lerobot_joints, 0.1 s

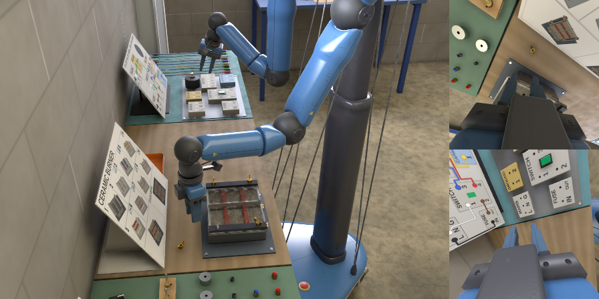R joints 55 -8 134 0 -109 62, 272 -487 1051, 18 -24 -95, -87 41 -27, 29. L joints 6 24 78 0 -102 -1, 575 270 956, 0 0 -100, 9 -100 0, 30. Torso joints 804. Base. Camera 825 1231 1841, -29 -78 -56, -93 36 -2
{"right_j1.pos": 54.9, "right_j2.pos": -7.6, "right_j3.pos": 134.4, "right_j4.pos": 0.3, "right_j5.pos": -109.4, "right_j6.pos": 61.8, "right_grip.pos": 31, "left_j1.pos": 6.2, "left_j2.pos": 23.7, "left_j3.pos": 78.1, "left_j4.pos": -0.2, "left_j5.pos": -102.0, "left_j6.pos": -1.3, "left_grip.pos": 32, "t1.pos": 804.2, "forward.pos": 0.0, "left.pos": 0.0, "turn_left.pos": 0.0}

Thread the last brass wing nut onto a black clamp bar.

{"right_j1.pos": 54.9, "right_j2.pos": -7.6, "right_j3.pos": 134.4, "right_j4.pos": 0.3, "right_j5.pos": -109.5, "right_j6.pos": 61.8, "right_grip.pos": 31, "left_j1.pos": 4.9, "left_j2.pos": 28.6, "left_j3.pos": 66.7, "left_j4.pos": -0.1, "left_j5.pos": -95.6, "left_j6.pos": 18.0, "left_grip.pos": 32, "t1.pos": 804.2, "forward.pos": 0.1, "left.pos": 0.0, "turn_left.pos": 0.0}
